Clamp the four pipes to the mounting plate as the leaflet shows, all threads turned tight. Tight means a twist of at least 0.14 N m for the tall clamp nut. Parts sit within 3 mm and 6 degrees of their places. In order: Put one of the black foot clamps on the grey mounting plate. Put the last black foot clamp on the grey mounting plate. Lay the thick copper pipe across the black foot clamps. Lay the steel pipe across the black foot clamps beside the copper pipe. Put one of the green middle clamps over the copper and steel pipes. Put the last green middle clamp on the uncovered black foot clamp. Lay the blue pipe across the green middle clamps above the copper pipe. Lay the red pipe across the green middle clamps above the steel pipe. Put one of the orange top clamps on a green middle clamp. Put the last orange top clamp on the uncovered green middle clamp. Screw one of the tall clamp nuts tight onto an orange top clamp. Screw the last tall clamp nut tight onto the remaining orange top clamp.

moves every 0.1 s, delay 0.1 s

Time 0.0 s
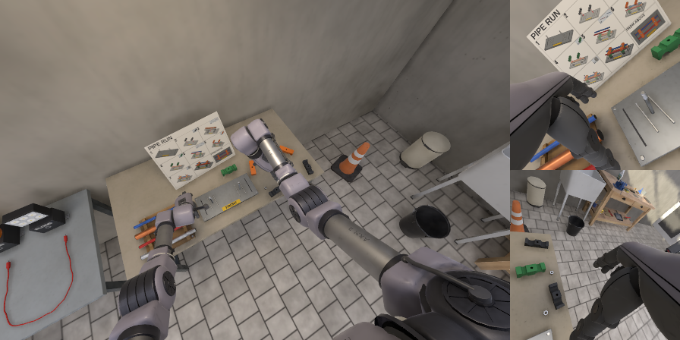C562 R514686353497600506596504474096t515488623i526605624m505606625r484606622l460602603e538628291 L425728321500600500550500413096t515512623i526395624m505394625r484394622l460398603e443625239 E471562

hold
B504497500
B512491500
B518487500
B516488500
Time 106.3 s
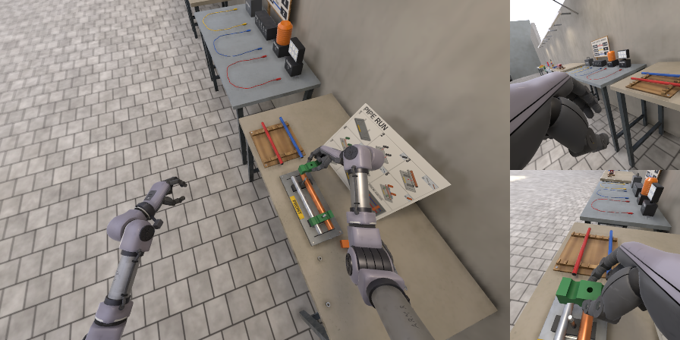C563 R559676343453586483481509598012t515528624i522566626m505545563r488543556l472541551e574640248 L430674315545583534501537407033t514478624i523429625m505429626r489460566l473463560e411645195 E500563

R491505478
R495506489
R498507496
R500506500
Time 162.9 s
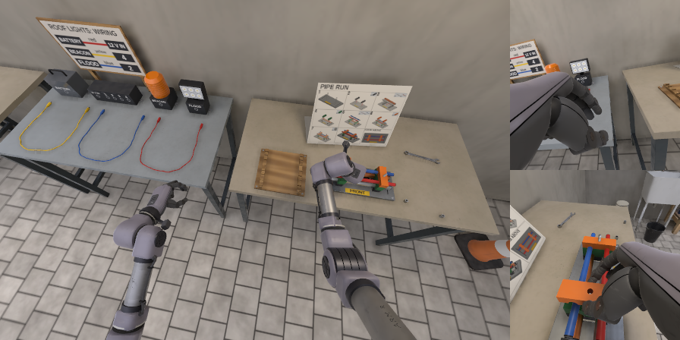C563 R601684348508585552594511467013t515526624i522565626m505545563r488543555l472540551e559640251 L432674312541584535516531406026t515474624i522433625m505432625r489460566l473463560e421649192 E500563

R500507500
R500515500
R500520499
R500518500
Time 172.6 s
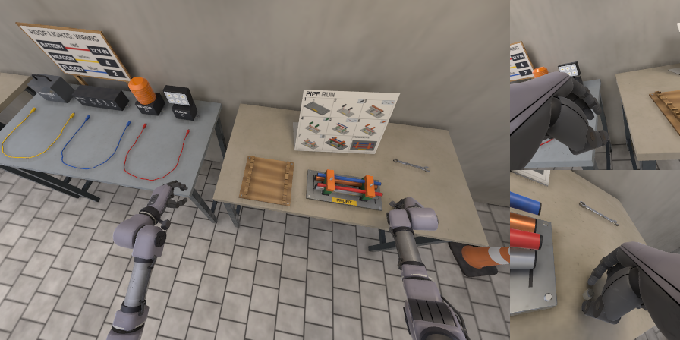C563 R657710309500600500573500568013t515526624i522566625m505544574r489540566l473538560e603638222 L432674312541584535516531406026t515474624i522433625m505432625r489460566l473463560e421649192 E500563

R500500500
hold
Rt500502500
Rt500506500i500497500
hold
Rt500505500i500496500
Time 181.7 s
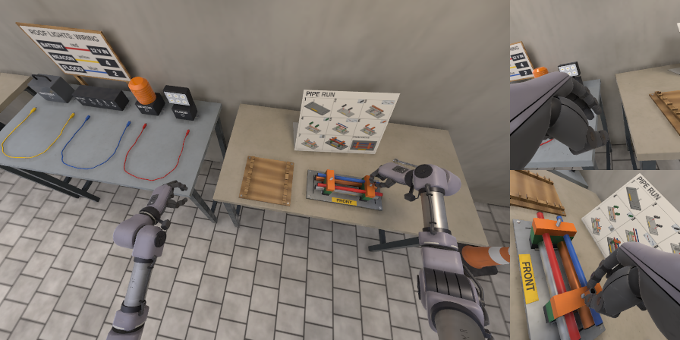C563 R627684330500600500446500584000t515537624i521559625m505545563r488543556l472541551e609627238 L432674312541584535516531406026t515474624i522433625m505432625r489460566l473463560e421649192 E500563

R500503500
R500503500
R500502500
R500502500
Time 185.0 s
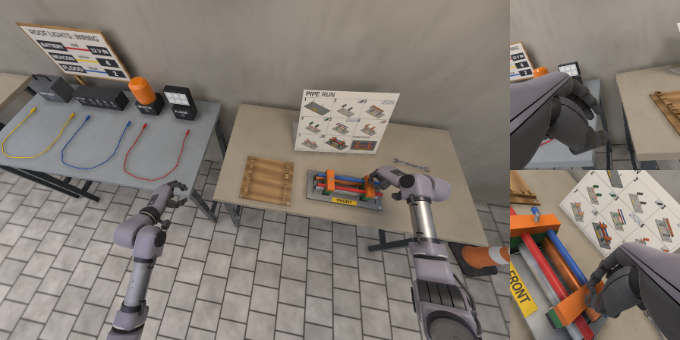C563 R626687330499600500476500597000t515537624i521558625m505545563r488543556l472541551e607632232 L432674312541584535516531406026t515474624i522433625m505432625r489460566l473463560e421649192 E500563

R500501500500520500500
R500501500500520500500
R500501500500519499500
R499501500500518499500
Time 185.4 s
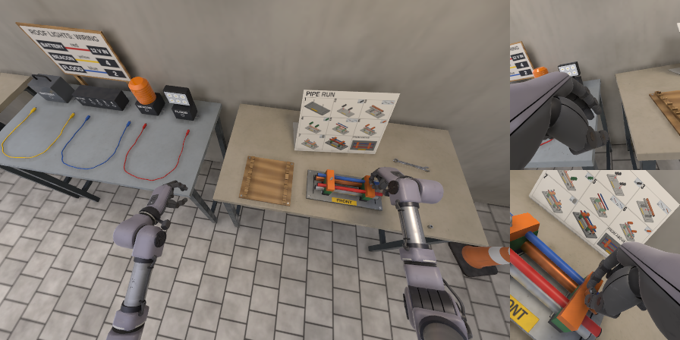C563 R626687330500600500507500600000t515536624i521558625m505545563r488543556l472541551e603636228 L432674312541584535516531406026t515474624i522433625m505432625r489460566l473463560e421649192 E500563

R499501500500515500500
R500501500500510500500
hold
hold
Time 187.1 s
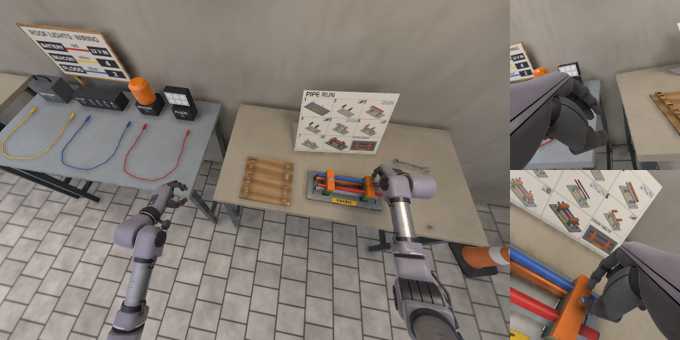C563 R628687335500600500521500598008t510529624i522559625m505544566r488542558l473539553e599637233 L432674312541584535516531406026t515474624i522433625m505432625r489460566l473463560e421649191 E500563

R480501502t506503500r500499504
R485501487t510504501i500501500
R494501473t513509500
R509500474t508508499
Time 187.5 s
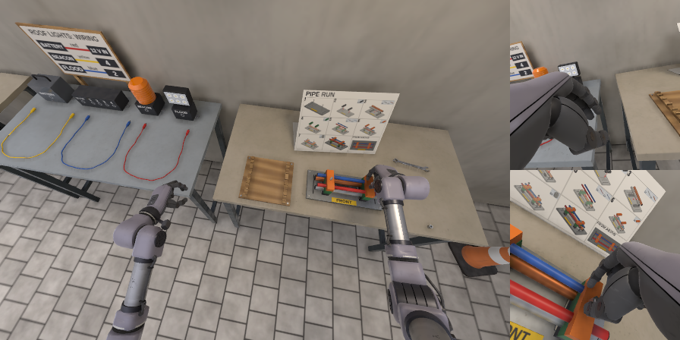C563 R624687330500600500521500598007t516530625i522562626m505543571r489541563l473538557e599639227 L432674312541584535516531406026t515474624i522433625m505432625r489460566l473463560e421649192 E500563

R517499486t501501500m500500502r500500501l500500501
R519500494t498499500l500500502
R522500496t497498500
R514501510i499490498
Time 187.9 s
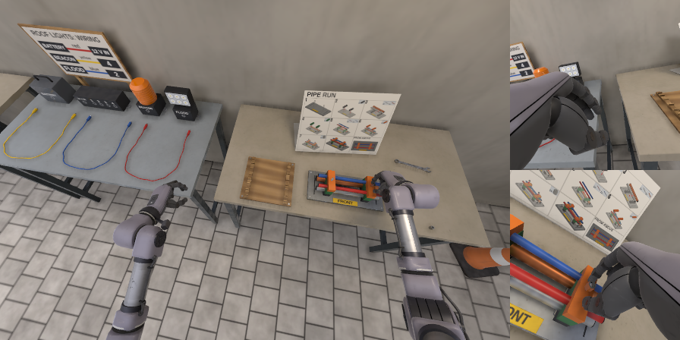C563 R630687326500600500521500598009t516531624i522568627m505543573r489541564l473538559e604637223 L432674312541584535516531406026t515474624i522433625m505432625r489460566l473463560e421649191 E500563

R498501528i499491498
R486500530i500499500r500499501
R484499515i500502500m500500501
R483500505r500500501
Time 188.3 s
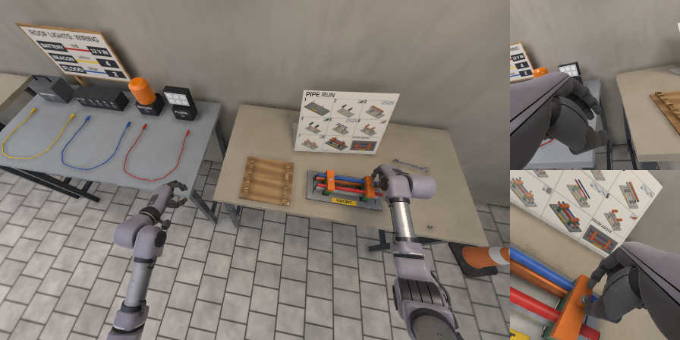C563 R628687335500600500521500598011t510526625i522561625m505543573r489540565l473538559e598637234 L432674312541584535516531406026t515474624i522433625m505432625r489460566l473463560e421649192 E500563

R480501502t506506499
R487500488t509508499
R499500473t510513498
R512500473t503504499
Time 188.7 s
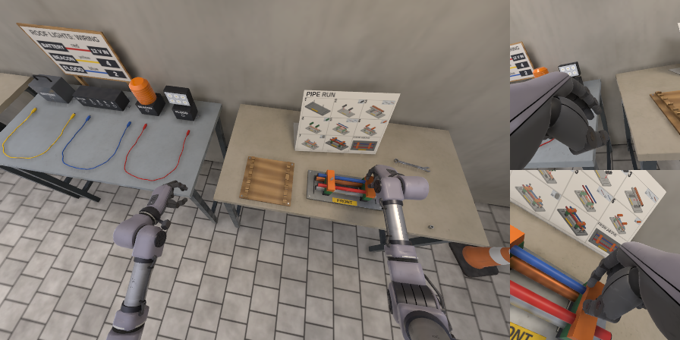C563 R623687332500600500521500598008t516530624i522562625m505543574r489540565l473538559e597639231 L432674312541584535516531406026t515474624i522433625m505432625r489460566l473463560e422649191 E500563

R516500485t499499500l500500501
R519501494t497498501
R521501496i500493499
R512501511i499489498
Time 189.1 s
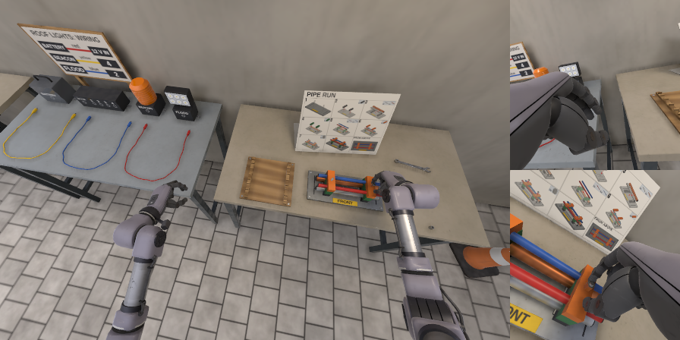C563 R629687327500600501521499598010t516531624i522570627m505543574r489540566l473538560e603638223 L432674312541584535516531406026t515474624i522433625m505432625r489460566l473463560e421649191 E500563

R497501529
R487499530i500499500
R485499514i500502501
R483500505
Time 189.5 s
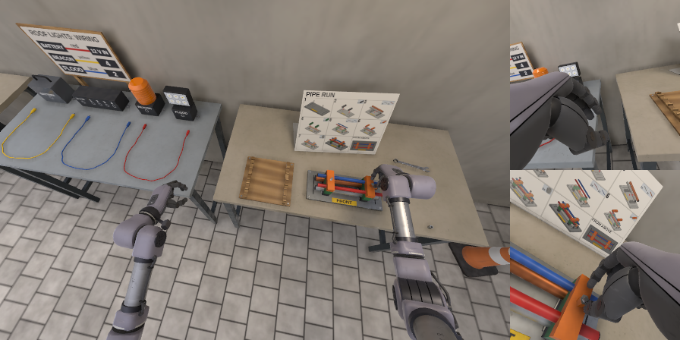C563 R628687335500600500521500598011t511526625i522561625m505543574r489540566l473538560e599637233 L432674312541584535516531406026t515474624i522433625m505432625r489460566l473463560e421649191 E500563

R480501503t506505499
R487500488t510508499
R498500473t510513498
R512500472t503505499
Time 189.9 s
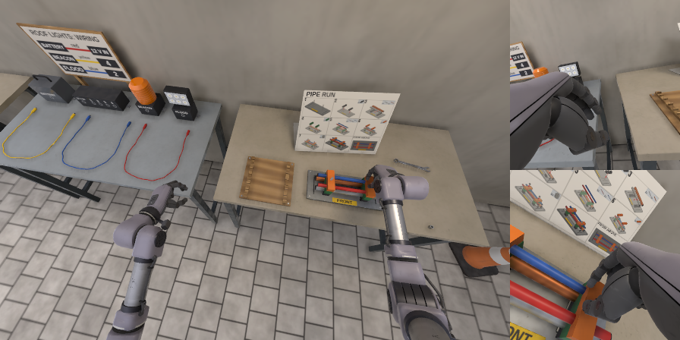C563 R623687332500600500521500598008t516530624i522562626m505543574r489540566l473538560e597639231 L432674312541584535516531406026t515474624i522433625m505432625r489460566l473463560e422649191 E500563

R516500485t499500500r500500501
R519500494t498498501
R521501495t498498501i500493498
R513501502i499490497
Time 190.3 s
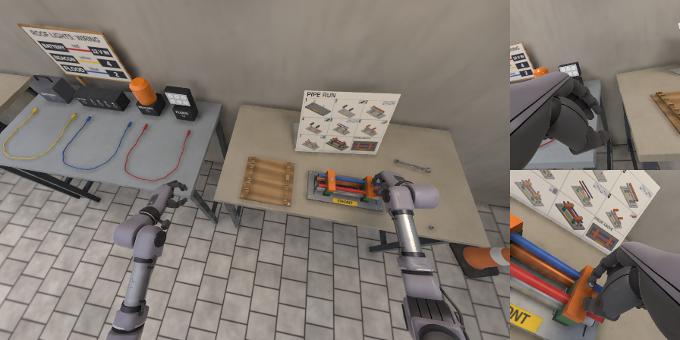C563 R629687326500600501521499598010t516531624i522570627m505543574r489540566l473538560e603638223 L432674313541584535516531406026t515474624i522433625m505432625r489460566l473463560e421649191 E500563

R500501513i499493498
R495500515i500499500
Ri500502501
hold
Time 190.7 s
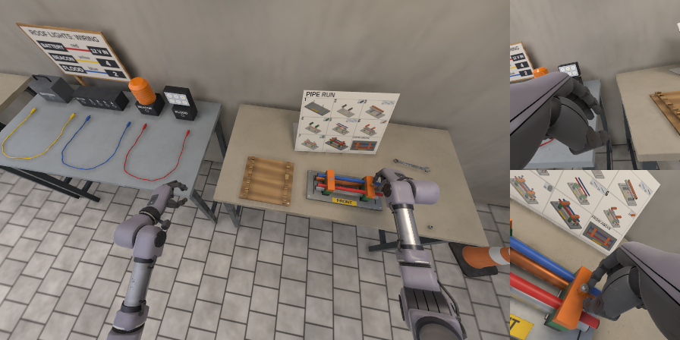C563 R630687330500600500521500598007t515530625i522561625m505543574r489540566l473538560e602637228 L432674312541584535516531406026t515474624i522433625m505432625r489460566l473463560e421649192 E500563

hold
R499500509
R498500516
R492499516
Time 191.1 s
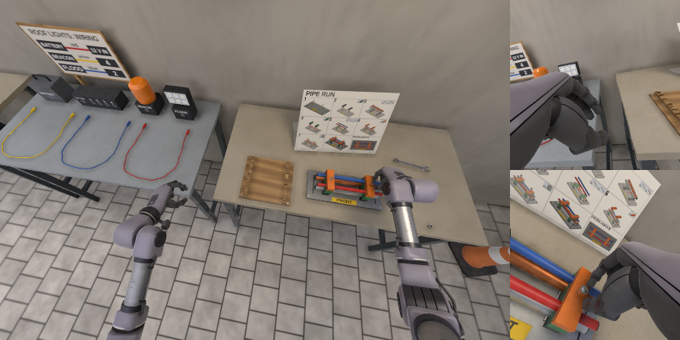C563 R629687333500600500521500598008t515530625i522562626m505543574r489540566l473538560e600637232 L432674312541584535516531406026t515474624i522433625m505432625r489460566l473463560e421649192 E500563

R486500509
R482500505t503504499
R480500503t506505499
R487500488t510509499
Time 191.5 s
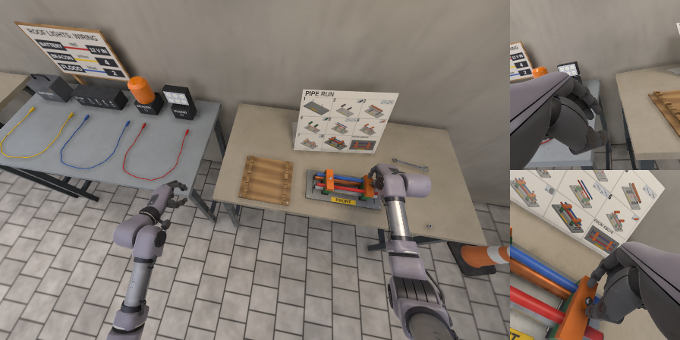C563 R625687335500600500521500598016t509521625i522563626m505543574r489540566l473538560e596638234 L432674312541584535516531406026t515474624i522433625m505432625r489460566l473463560e421648192 E500563

R498500473t510513498
R512501471t503505499
R516500484t499499500
R519500495
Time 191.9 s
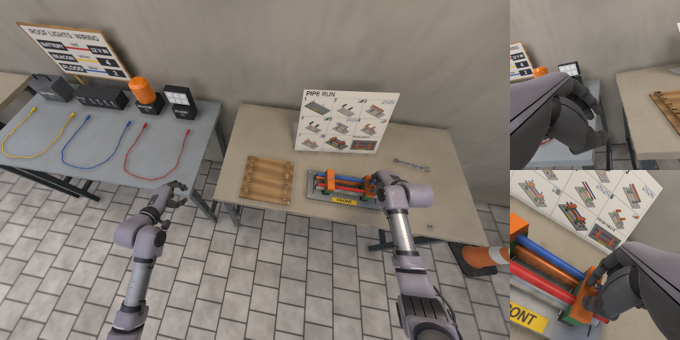C563 R625687327499600501521499598007t518533624i522567627m505543574r489540566l473538560e601639224 L432674312541585535516531406026t515474624i522433625m505432625r489460566l473463560e421648192 E500563

R521501497t498498500i500493498
R513501511t499499500i499489497
R498501529i499492498
R487499530i500499500
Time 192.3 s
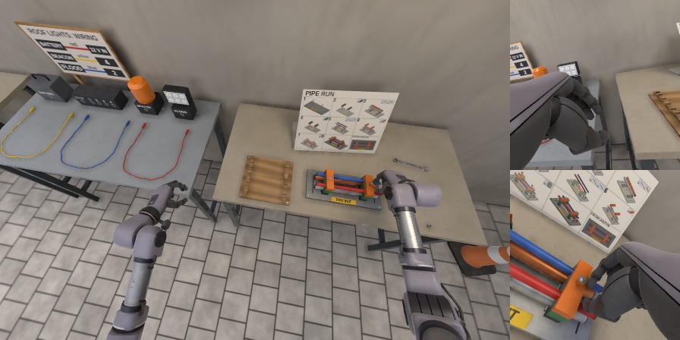C563 R630688332500600500521500598006t515530624i522560625m505543574r489540566l473538560e601637230 L432674312541585535516531406026t515474624i522433625m505432625r489460566l473463560e421649192 E500563

R484499515i500502501
R482500504t503504500
R480501502t506506500
R487500488t509508500
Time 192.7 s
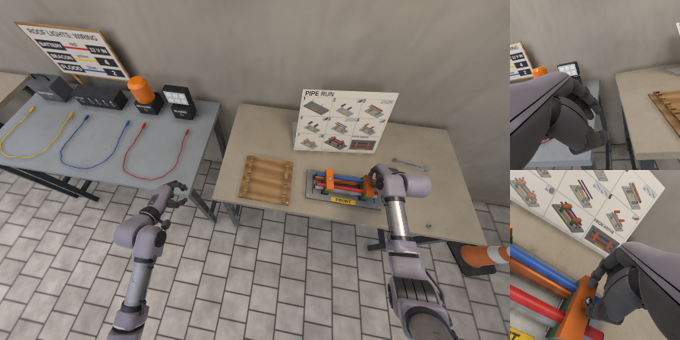C563 R625687335500600500521500598016t510522625i522562626m505543574r489540566l473538560e596638233 L432674312541584535516531406026t515474624i522433625m505432625r489460566l473463560e421649192 E500563

R498500473t509513499
R512500472t502505499
R516500484t499500500
R519500495t498498500
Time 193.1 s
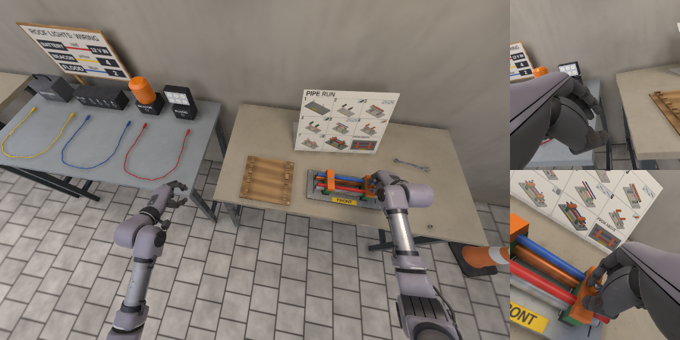C563 R625687327499600501521499598008t517533624i522568627m505543574r489540566l473538560e602639224 L432674312541585535516531406026t515474624i522433625m505432625r489460566l473463560e422649191 E500563

R522501497t498498500
R514501511i499490498
R498501528i499492498
R486499529i500499500
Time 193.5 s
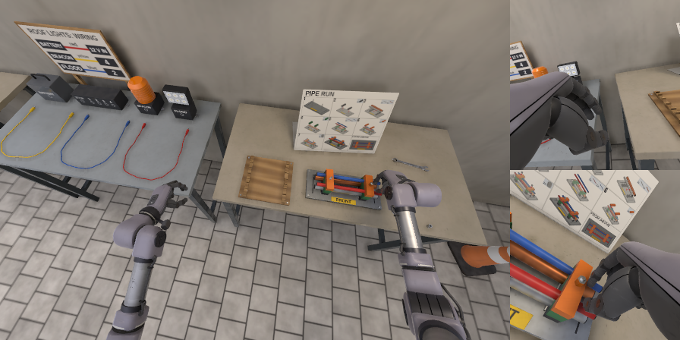C563 R630688332500600500521500598006t515531624i522561625m505543574r489540566l473538560e601637230 L432674312541585535516531406026t515474624i522433625m505432625r489460566l473463560e421649192 E500563

R484499515
R483500505i500502501
R480501504t507504500i500501500
R484500497t510507500
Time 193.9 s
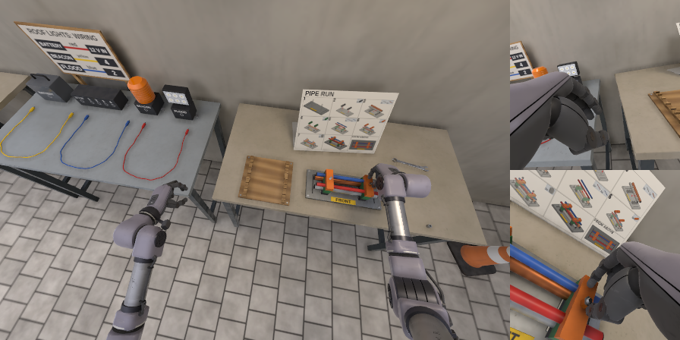C563 R626687335501600500521500598014t507523625i522562626m505543574r489540566l473538560e597638234 L433674312541584535516531406026t515474624i522433625m505432625r489460566l473463560e421649192 E500563

R493500489t511512499
R508500487t503506499
R513500489t499500499
R508500489t497498500
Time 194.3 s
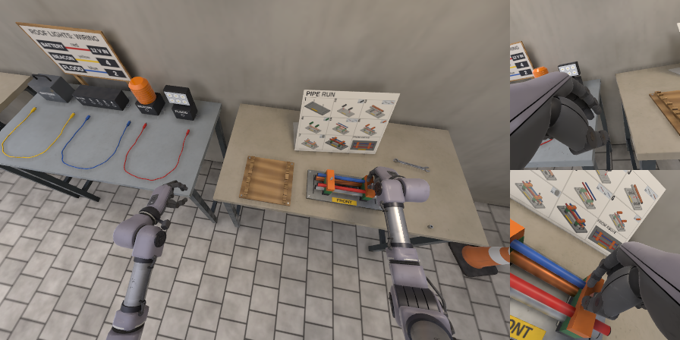C563 R625687331500600500521500598005t517532624i522562626m505543574r489540566l473538560e599639229 L432674312541584535516531406026t515474624i522433625m505432625r489460566l473463560e421649192 E500563

R503500485
R505501486
R510501491
R514502493i499491498
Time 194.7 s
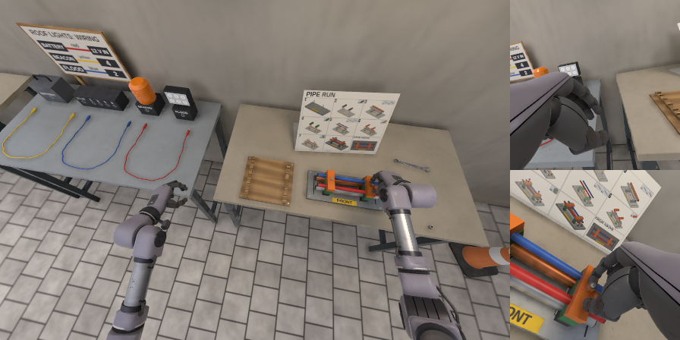C563 R627687327500600501521499598012t515530624i523571627m505543574r489540566l473538560e603638224 L432674312541584535516531406026t515474624i522433625m505432625r489460566l473463560e421649191 E500563

R514502495i499489498
R506501505i499489498
R498500515i500497499
R492499515i500502500
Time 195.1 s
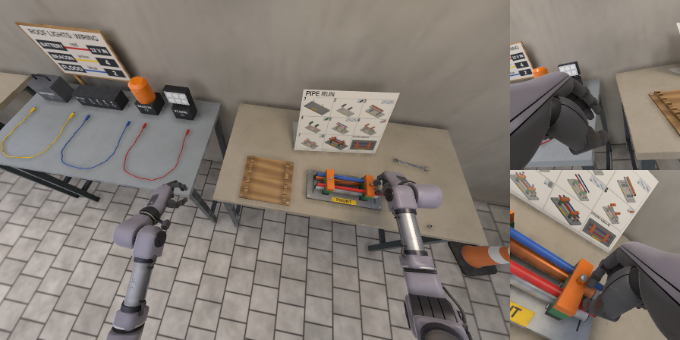C563 R630688329500600500521500598006t515530624i522559625m505543574r489540566l473538560e603637227 L432674312541584535516531406026t515474624i522433625m505432625r489460566l473463560e421649192 E500563

R489500509
R492500510i500502501
R496500516
R495500514
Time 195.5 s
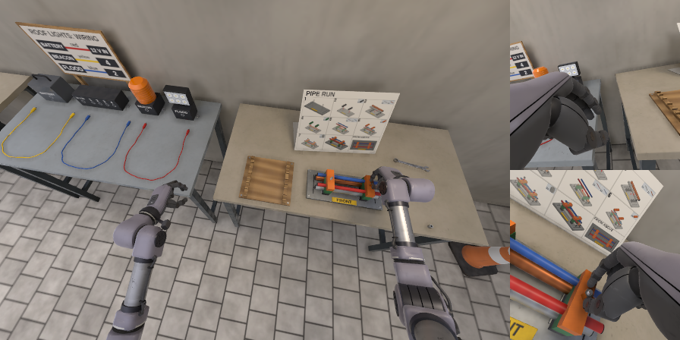C563 R627688333500600500521500598012t514525625i522563626m505543574r489540566l473538560e599638232 L432674312541585535516531406026t515474624i522433625m505432625r489460566l473463560e421649192 E500563

R491499509t501505499
R492500505t503510499
Rt505513498
Rt506515498
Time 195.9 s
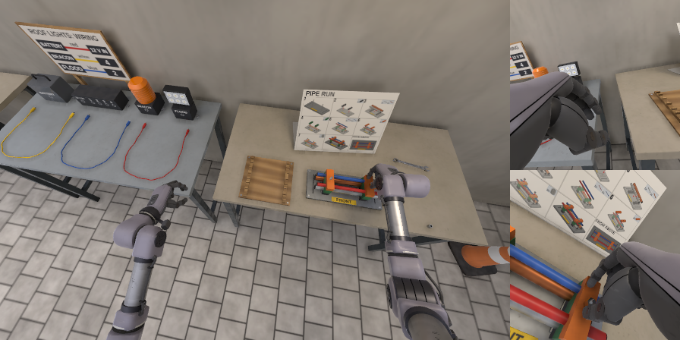C563 R625688335500600500521500598017t511521626i522562626m505543574r489540566l473538560e597638234 L432674312541584535516531406026t515474624i522433625m505432625r489460566l473463560e421648192 E500563

Rt507517497
Rt507519497
R498499504t506520496
R494499505t506521496
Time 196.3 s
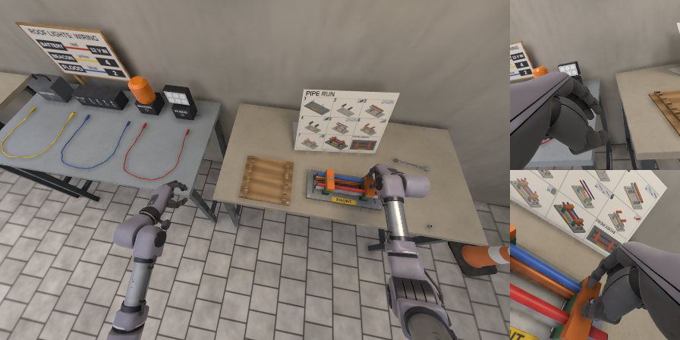C563 R625688335500600499521501598016t513522626i522562626m505543574r489540566l473538560e597638234 L432674312541584535516531406026t515474624i522433625m505432625r489460566l473463560e421648192 E500563

R490499506t506522495
R491499500t506523494
R499499488t501510497
R507501483t497492502
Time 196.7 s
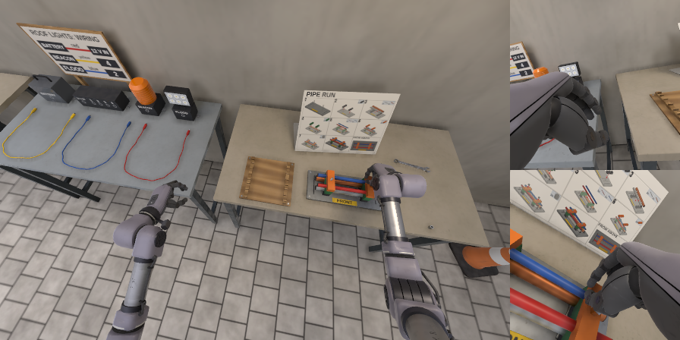C563 R623687333500600500521500598000t519544621i522562626m505543574r489540566l473538560e596639231 L432674312541584535516531406026t515474624i522433625m505432625r489460566l473463560e421649191 E500563

R511501489t496488504
R509499491t496488503
R506499485t497492502
R505500485t499497501
